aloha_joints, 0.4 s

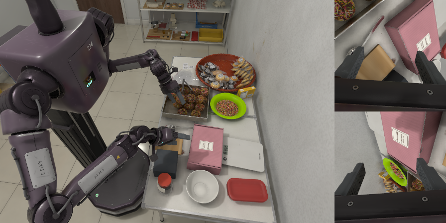R joints 30 47 -77 118 9 -46 -18, 470 -22 215, 71 39 -59, -65 3 -76, 80. L joints -21 10 18 126 -67 -54 -61, 410 225 197, 53 -21 -82, 67 -48 56, 80. Torso joints 793. Base. Camera 539 -483 971, -17 62 -77, 97 23 -3
[-0.375, 0.168, 0.314, 2.199, -1.170, -0.950, -1.057, 0.73, 0.524, 0.815, -1.347, 2.059, 0.165, -0.795, -0.309, 0.73, 0.793, 0.000, 0.000, 0.000]

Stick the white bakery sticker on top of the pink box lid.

done
